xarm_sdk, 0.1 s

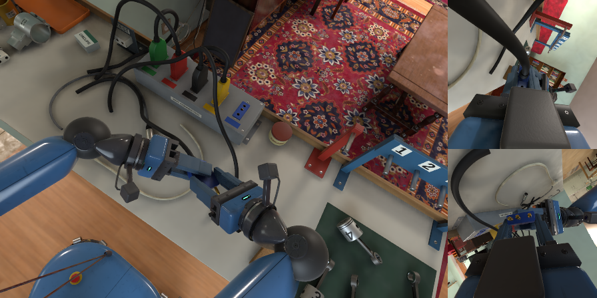R 535 -115 995, 16 85 -51, -87 36 34, 50. L 545 -95 983, 44 -83 -34, 29 -23 93, 22. Camera 392 -179 1485, 40 15 -90, 58 -80 13
right.set_servo_cartesian([534.9, -114.7, 994.5, 146.3, 52.2, -140.6])
right.set_gripper_position(449)
left.set_servo_cartesian([545.0, -95.4, 982.8, 110.1, 7.9, 31.1])
left.set_gripper_position(196)

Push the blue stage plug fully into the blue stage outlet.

right.set_servo_cartesian([534.8, -114.7, 994.9, 146.3, 52.3, -140.7])
right.set_gripper_position(590)
left.set_servo_cartesian([544.8, -95.3, 982.6, 110.2, 7.8, 31.1])
left.set_gripper_position(76)
